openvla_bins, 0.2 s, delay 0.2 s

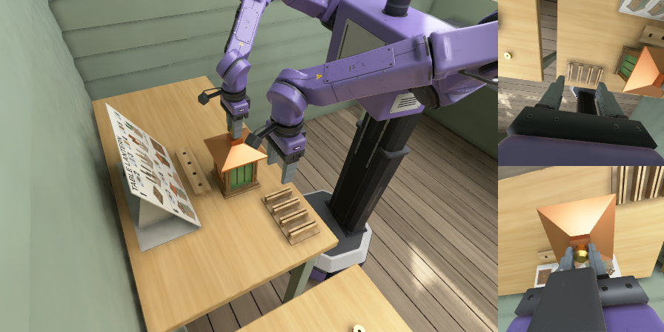R -46 -112 904, -2 70 72, 46 64 -61, 29. L 75 6 697, -2 70 72, -43 -65 62, 60. Base. Camera 806, 2 -69 -72

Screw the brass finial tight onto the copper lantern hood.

128 128 128 127 192 192 68 128 128 128 128 128 128 162 128 128 128
